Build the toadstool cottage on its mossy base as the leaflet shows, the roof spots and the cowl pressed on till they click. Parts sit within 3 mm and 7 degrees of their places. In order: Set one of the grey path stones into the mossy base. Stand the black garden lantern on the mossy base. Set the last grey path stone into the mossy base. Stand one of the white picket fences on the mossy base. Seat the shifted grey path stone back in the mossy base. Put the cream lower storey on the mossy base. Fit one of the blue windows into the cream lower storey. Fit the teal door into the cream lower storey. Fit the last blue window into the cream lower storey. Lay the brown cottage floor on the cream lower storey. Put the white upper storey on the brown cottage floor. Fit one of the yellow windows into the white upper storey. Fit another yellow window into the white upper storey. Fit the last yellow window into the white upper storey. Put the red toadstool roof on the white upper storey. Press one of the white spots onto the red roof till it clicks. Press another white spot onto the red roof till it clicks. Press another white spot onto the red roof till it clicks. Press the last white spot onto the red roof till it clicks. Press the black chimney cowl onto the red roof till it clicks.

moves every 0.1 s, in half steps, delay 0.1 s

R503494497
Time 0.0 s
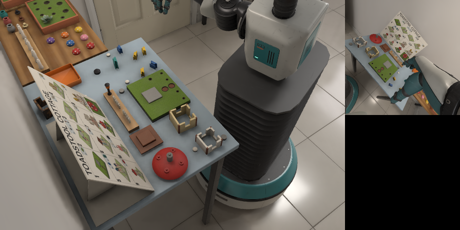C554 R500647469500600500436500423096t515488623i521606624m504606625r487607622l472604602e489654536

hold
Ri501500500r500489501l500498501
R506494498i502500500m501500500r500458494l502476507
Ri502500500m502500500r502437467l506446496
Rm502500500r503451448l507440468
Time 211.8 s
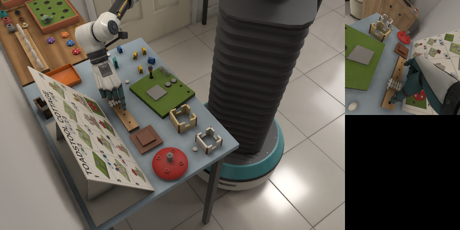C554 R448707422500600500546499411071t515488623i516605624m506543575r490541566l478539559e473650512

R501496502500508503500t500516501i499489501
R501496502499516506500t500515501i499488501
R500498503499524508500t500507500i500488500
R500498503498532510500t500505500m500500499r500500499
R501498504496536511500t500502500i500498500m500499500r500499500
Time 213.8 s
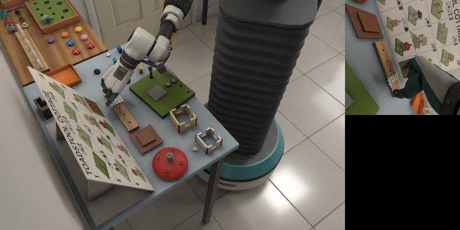C554 R446708424465591521448500414046t515505624i515588625m506544575r490540566l478539559e504675509

R502504496513532515500
R502506496514532517500
R500508497516532516500
R500510497516532516500
R499510496517532514500
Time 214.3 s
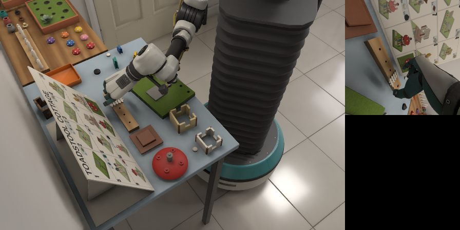C554 R446710424463583541427500432046t515505624i515588625m506544575r490540566l478539559e515679493

R502512496518532516500
R502510496517526514500
R503508497513520510500
R502506499509512505500
hold
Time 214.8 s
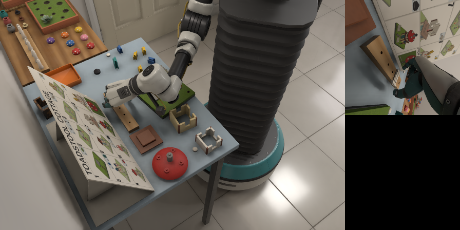C554 R446713424465574558414500448046t515505624i515588625m506544575r490540566l478539559e519678480

hold
hold
hold
R503506500
R502514499
R502516499
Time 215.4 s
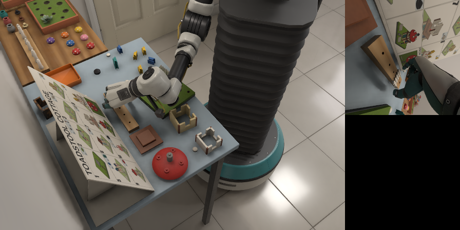C554 R445714424466572560413500451046t515505624i515588625m506544575r490540566l478539559e519677478

R502512499
hold
hold
hold
Rt500504500i500495500
hold
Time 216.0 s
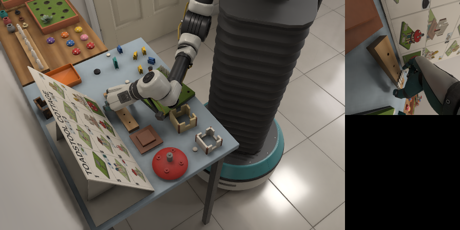C554 R445717423466572560413500451046t515505624i515588625m506544575r490540566l478539559e519677477

Rt500504500i500495500
Rt500504500i500495500
Rt500504500i500495500
Rt500504500i500495500
Rt500503500i500495500
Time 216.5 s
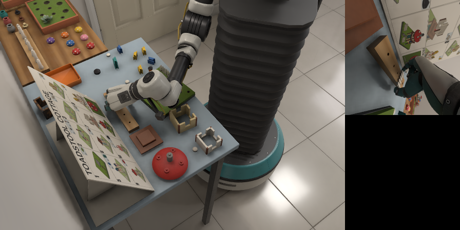C554 R445717423466572560413500451036t515511624i515580625m506544575r490540566l478539559e519677477

Rt500503500i500499500
Rt500504500i500496500m500500499r500500499
Rt501509499i501490499m500500497r500500497l501500498
Rt501514498i502485497
Ri502486498m500500497r500500497l501500497
Rt501516498i501485498m500500497r500500497
Rm500500497r500500497l500500498
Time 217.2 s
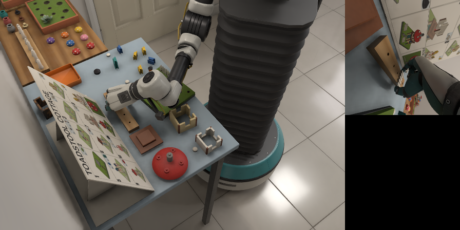C554 R445717423466572560413500451031t515514624i516576625m506544571r490540563l479539557e519677477

Rm500500497r500500497l500500498
hold
Rt501515498i502485497m500500497r500501497l500501498
hold
Rm500500497r500501498l500501498
hold
Rm500501498r500501499l500501498
hold
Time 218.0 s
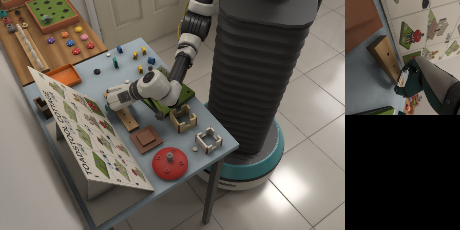C554 R445717423466572560413500451031t515514624i515576625m506544564r490541557l478541552e519677477

R503492500
R503486500r499501499
R503478500496498498500
R504476499491492495500
R507472496484484490500
R512468495480478488500
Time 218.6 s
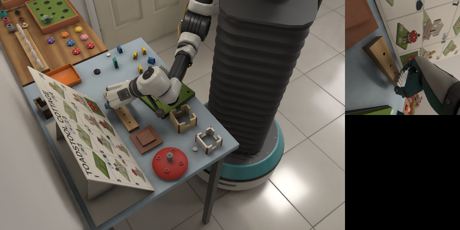C554 R446714423466574558414500449031t515514624i515576625m506545563r490542556l478542551e519678479

R517464496477474485500
R522466495479472484500
R526466497480472483500
R530468496482472481500
R533470496482470481500
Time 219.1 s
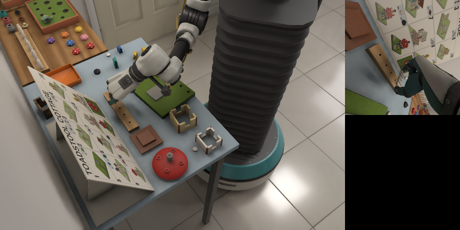C554 R450707421466586537427500432031t515514624i515576625m506545563r490542556l478542551e518679491

R536472496483470480500
R538474499485470482500
R541476500486470480500
R543478498488468479500
R546480498489468478500
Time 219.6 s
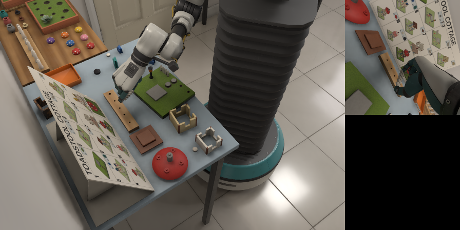C554 R457702420472594518444500417031t515514624i515576625m506545563r490542556l478542551e512679503

R547482500489468478500
R548484502491470479500
R549486503492468478500
R551488505494468477500
R551490505495468478500
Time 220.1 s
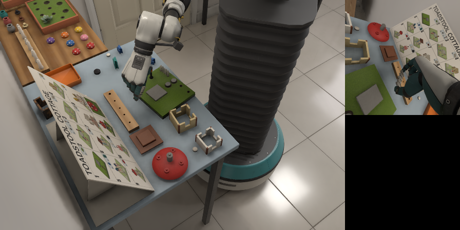C554 R470698420488599503470500404031t515514624i515576625m506545563r490542556l478542551e502673515

R551492505496470477500
R551494505496468477500
R549496506498468476500
R548500507499470477500
R546502508501470476500
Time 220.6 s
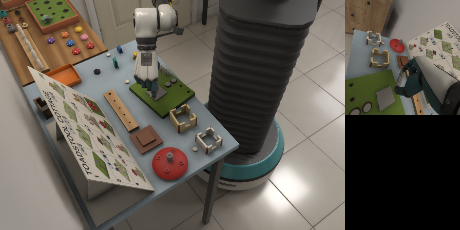C554 R483697421506600500497500400031t515514624i515576625m506545563r490542556l478542551e490663523

R545504510502470475500
R543506511502470475500
R541508512505470475500
R541508512505470475500
R538510515508470475500
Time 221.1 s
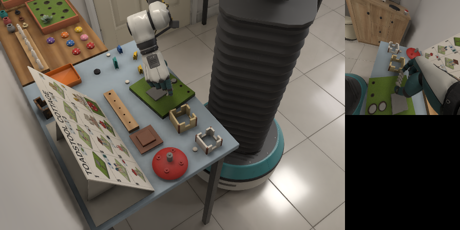C554 R493698424524597505520500402031t515514624i515576625m506545563r490542556l478542551e483657524

R537512516509470474500
R533514517509472474500
R528518518512472474500
R525520521514474476500
R522520520515474474500
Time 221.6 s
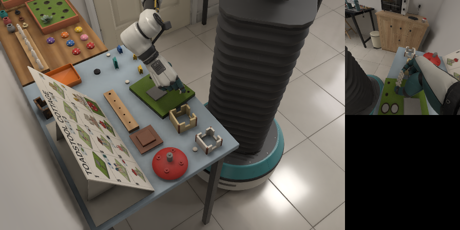C554 R502701429541589519543500410031t515514624i515576625m506545563r490542556l478542551e485661518

R518522524515474474500
R513524525516476476500
R509524524516478479500
R508520519516482482500
R505512512511488488500
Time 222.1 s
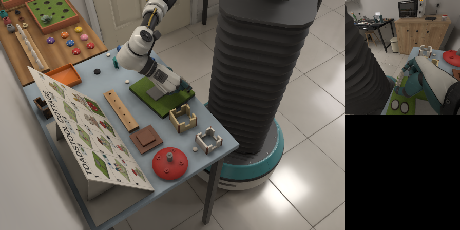C554 R506707435552576540561500421031t515514624i515576625m506545563r490542556l478542551e491667508

hold
R501498502
R501498502500500500500
hold
hold
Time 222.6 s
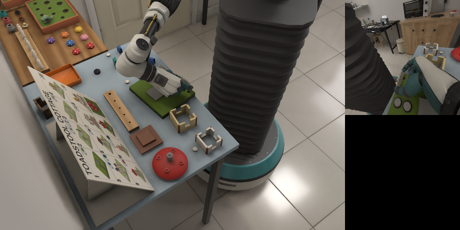C554 R507709438554569548566500425031t515514624i515576625m506545563r490542556l478542551e493669505

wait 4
R502498499
hold
hold
R503498500
hold
R503502500503500497500
R502506499505500493500
R500510500
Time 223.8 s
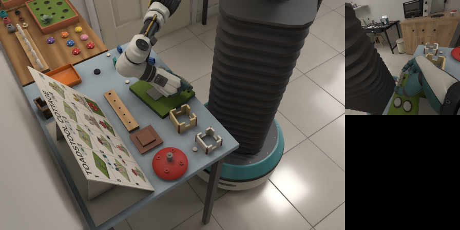C554 R507710438555569548566500425031t515514624i515576625m506545563r490542556l478542551e493669505

R500508500
R500508500
R502508499
R502508499
R502508499
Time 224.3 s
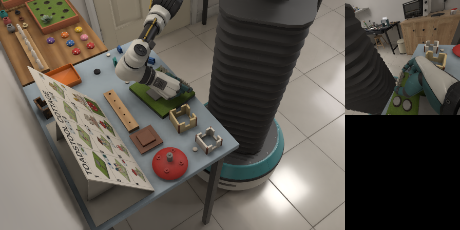C554 R507712438556566549566499425031t515514624i515576625m506545563r490542556l478542551e494670503

R503506500
R503506500
R503504500
R502502499
hold
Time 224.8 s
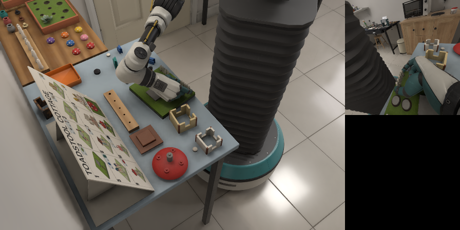C554 R507715438556566549566499425031t515514624i515576625m506545563r490542556l478542551e495671502

R501500502
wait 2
Rt500508499i500493499
R503498500t500499500i500499500
Rt500498500i500502500
Rt500496500i500504500
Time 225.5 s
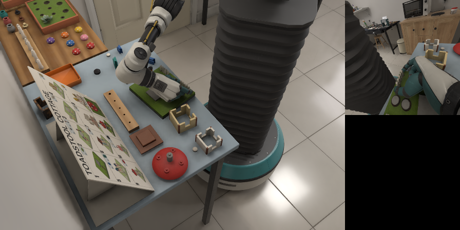C554 R507715438556566549566499425033t516512624i515577625m506545563r490542556l478542551e495671502

Rt500493500i500509500m500499503r500499502l500499501
Ri500509500m500499506r501497503l501497503
Rt500498500i500505500m500498507r500499506l501498505
Rm500500506r500500504
Rt499501500m500500505r500499503l500500502
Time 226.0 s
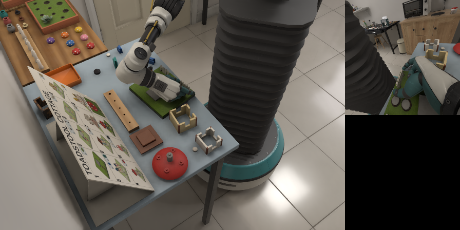C554 R507715438556566549566499425043t516506624i515586625m506543570r490540561l479539555e495671502

Rr500500502l500500502
R499494498r500500502
R497490497m500500501r500500502
R494486492r500500502l501500502
R491486489
